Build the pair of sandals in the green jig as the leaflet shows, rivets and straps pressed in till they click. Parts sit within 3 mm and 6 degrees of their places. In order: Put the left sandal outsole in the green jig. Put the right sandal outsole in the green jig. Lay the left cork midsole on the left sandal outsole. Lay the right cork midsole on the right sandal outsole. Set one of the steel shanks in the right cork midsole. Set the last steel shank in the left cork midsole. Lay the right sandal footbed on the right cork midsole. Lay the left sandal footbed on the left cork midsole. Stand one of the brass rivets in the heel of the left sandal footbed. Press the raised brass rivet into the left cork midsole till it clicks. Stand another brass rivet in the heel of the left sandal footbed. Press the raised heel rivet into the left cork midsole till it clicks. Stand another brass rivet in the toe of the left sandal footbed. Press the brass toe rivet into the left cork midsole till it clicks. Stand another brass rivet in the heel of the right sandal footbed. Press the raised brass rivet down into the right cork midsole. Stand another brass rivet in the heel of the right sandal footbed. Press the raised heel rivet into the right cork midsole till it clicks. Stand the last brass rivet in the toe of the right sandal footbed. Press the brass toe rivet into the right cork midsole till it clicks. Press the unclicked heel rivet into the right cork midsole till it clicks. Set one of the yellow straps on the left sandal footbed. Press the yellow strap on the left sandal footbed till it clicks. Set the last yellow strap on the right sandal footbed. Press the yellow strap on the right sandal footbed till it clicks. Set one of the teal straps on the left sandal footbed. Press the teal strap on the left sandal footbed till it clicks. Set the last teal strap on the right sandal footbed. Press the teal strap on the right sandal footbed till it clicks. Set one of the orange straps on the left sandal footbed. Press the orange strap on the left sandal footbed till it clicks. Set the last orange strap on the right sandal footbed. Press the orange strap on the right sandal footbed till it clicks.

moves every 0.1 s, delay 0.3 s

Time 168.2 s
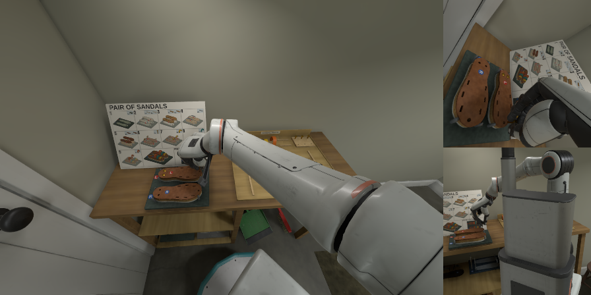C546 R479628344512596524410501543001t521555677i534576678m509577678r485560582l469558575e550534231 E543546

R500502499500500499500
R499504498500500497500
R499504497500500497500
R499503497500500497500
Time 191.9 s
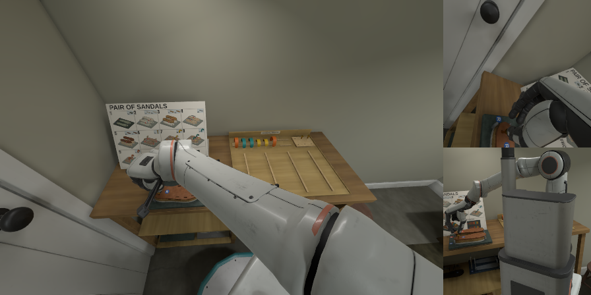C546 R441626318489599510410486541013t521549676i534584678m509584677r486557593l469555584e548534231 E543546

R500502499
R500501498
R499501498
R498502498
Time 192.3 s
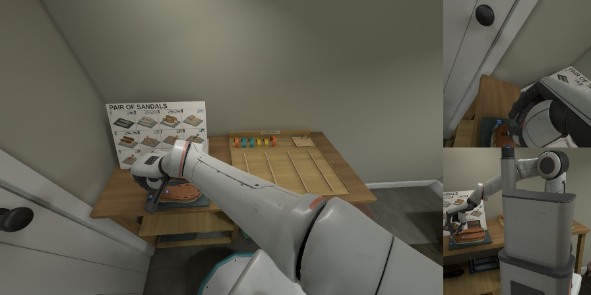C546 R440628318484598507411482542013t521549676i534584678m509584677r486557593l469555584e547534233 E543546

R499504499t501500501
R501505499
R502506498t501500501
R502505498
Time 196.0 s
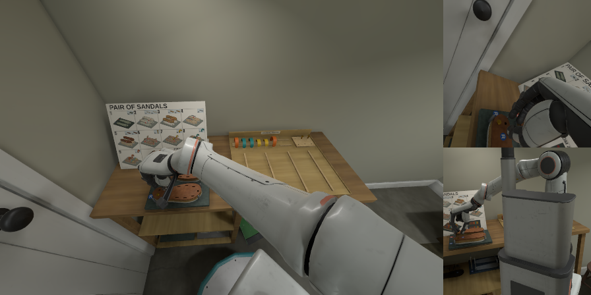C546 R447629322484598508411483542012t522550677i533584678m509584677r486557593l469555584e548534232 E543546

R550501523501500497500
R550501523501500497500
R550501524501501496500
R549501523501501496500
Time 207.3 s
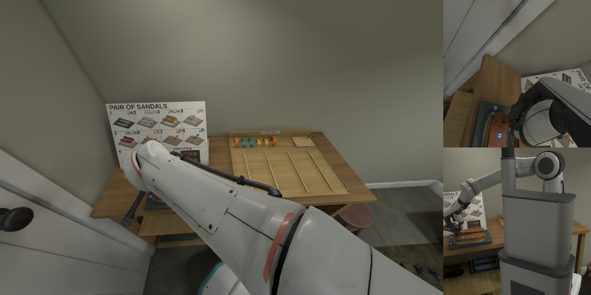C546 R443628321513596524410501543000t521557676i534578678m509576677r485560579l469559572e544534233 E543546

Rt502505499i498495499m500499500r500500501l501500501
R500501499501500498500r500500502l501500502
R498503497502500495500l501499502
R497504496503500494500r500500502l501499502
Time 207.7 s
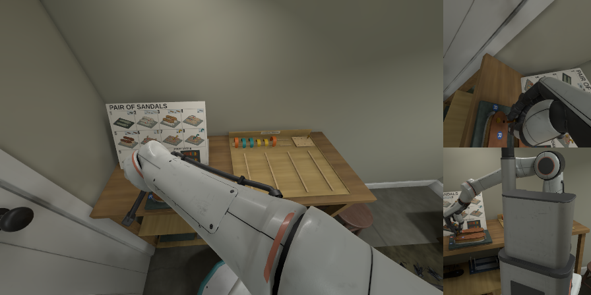C546 R443628321513596524410501543000t522557676i535578678m509576677r485560579l469559572e544534233 E543546

R497503497503500494500
R499503499
R500503501i499495498
R501502501t501506498r500500499
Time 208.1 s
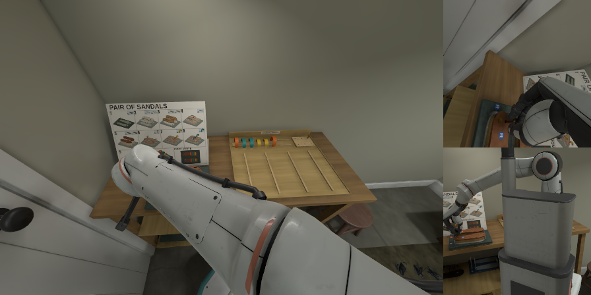C546 R442629321519594527410506543000t522556677i534578679m509576677r486560582l469558575e542535234 E543546

R501501500
R501501500
R501502500r500500501
R501502500
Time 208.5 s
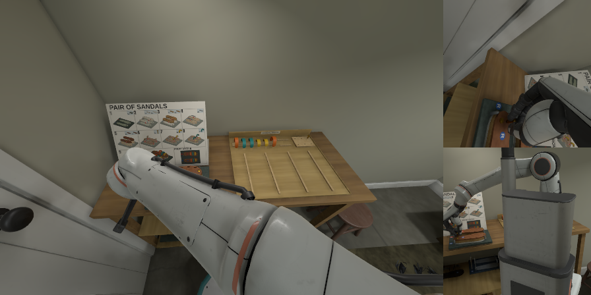C546 R442631321521594528410507543000t522556677i534578678m509576677r486560582l469558575e540535235 E543546

R501502500
hold
hold
hold
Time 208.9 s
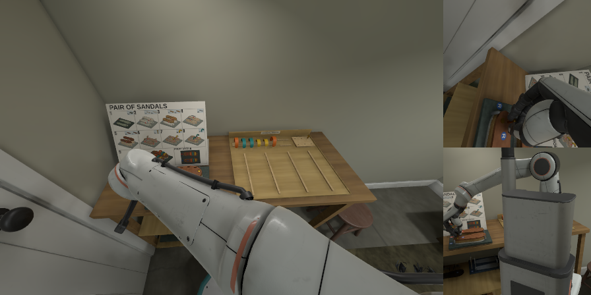C546 R442632321521594528410507543000t521556677i534578678m509576677r486560583l469558575e540535235 E543546

Rt501503499i499498499
Rt500501500i500499500m500499500
Rt500499500i500501500m500501500
Rt500498500i500502500m500502500
Rt500498500i500502500m500503500
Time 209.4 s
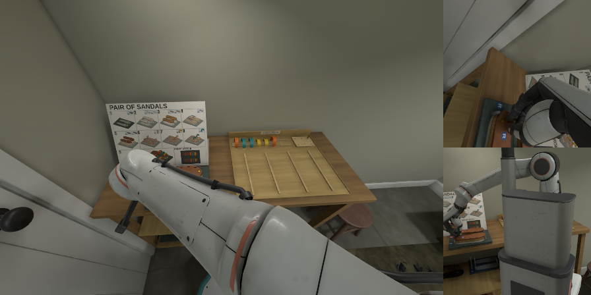C546 R442632321521594528410507543000t521556677i534578678m509576677r486560583l469558575e540535235 E543546

Rt500497500i500503500m500504500
Rt500496500i500504500m500506500r500499503l500499502
Rr500501505l500500504
Ri500501500r500501505l500499505
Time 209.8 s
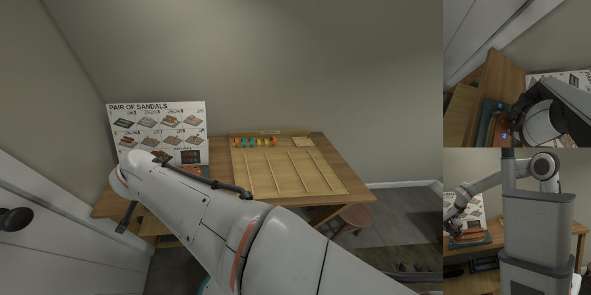C546 R442632321521594528410507543004t521554677i534581679m509578677r486560583l469558575e540535235 E543546

Rt500499500r500501504l500500504
R501496500
R501490500r500499502l500500502
R501485500r500499502l501500502
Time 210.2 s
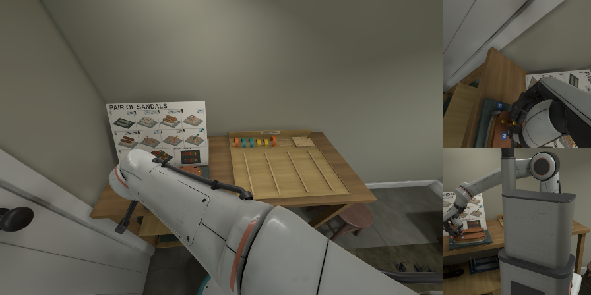C546 R442632321521594528410507543012t521550677i534584679m509583677r486560588l469557579e540535235 E543546

R501483499
R501487499r500499502l501499502
R501493500
R501498500r500499501
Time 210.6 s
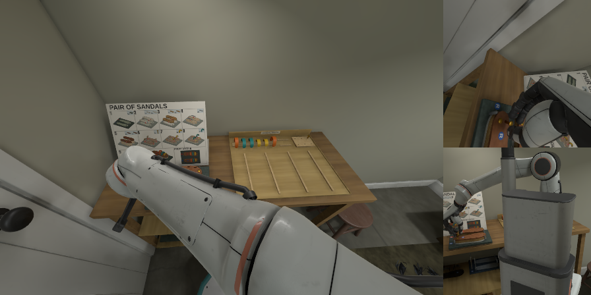C546 R442629321521594528410507543012t521550677i534584679m509583678r486560590l469557582e541535235 E543546

Rr500499501l500499501
Rr500499501
R500499501498500503500r500499501
R500499502495499510500
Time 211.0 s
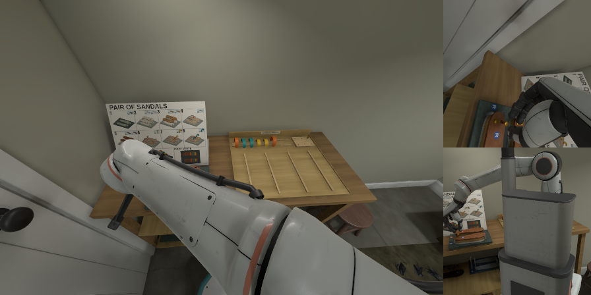C546 R442625321521594528410507543012t521550677i534584679m509583678r486558592l470556584e542535234 E543546

R501499504492499514500
R502498504491499515500
R501498504492499515500
R501499504492499515500
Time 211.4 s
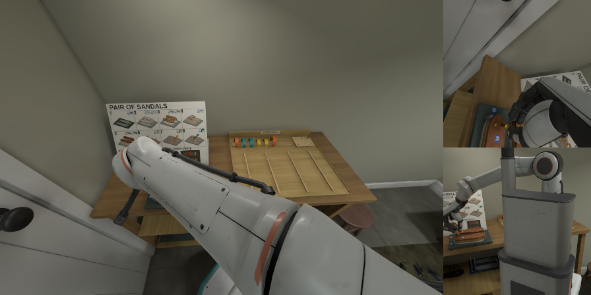C546 R441625321512597523409501542012t521550677i534584679m509583678r486557594l469555585e543535234 E543546

R501501504493500514500
R500504504495500510500
R500506502
R500505501499500502500
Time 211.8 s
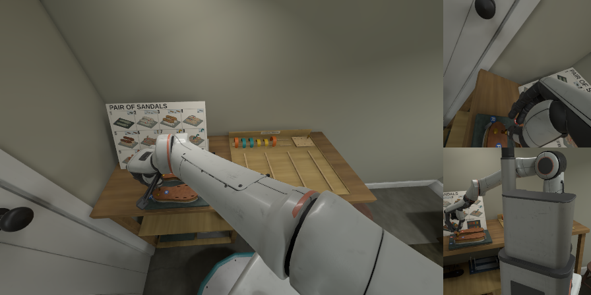C546 R440625322490599511410487541012t521550677i534584679m509583678r486557594l469555585e545534234 E543546

R500503500
R500502499
R499501498
R499501498
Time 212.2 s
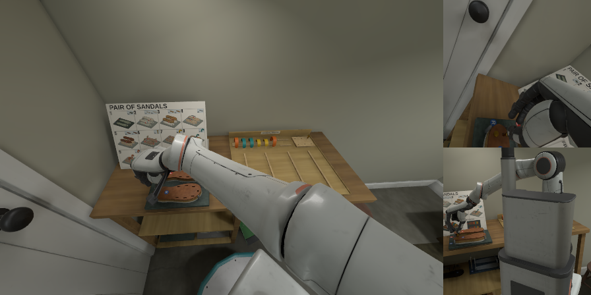C546 R439628323484598507411482541012t521550677i534584679m509583678r486557594l469555585e545535235 E543546

R499502499t500499500
R500504499
R501505499t500499500
R502506499
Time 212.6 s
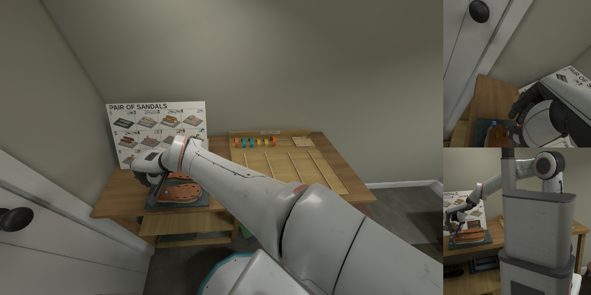C546 R438628323484598507411482542012t521550677i534584679m509583678r486557594l469555585e544535236 E543546

R502505499
R502504500t500498500
R502504500
hold
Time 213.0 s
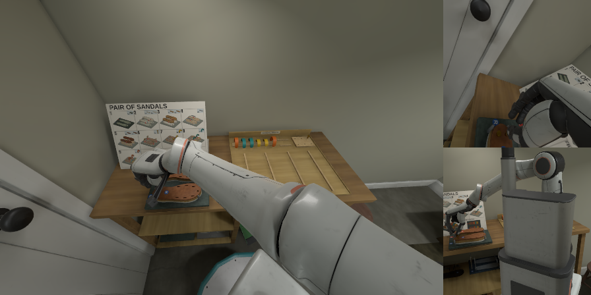C546 R438630322484598507411482542012t522550676i534584679m509583678r486557594l469555585e544535236 E543546

Rt499497501
hold
Rt498497501
hold
R501505500t498496501
R501508500
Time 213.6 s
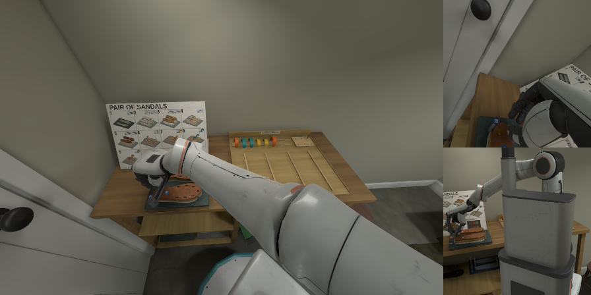C546 R439630322484598507411482542012t522550676i534584679m509583678r486557594l469555585e544535236 E543546

R501511501t498496502
R500513501
R499514500t498493502
R498510500t498492502
R498511501t498492502
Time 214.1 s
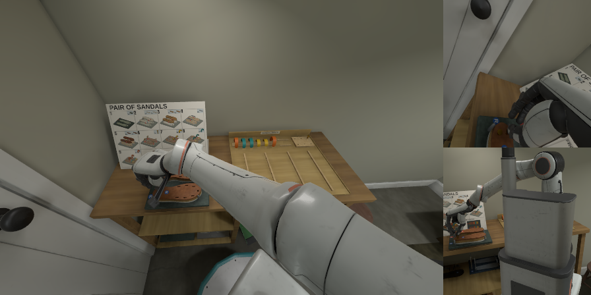C546 R438632323484598507411482542009t522553676i534584679m509583678r486557594l469555585e543535237 E543546

R497513501t498492502
R497515501t498492502
R497517501
R499520500
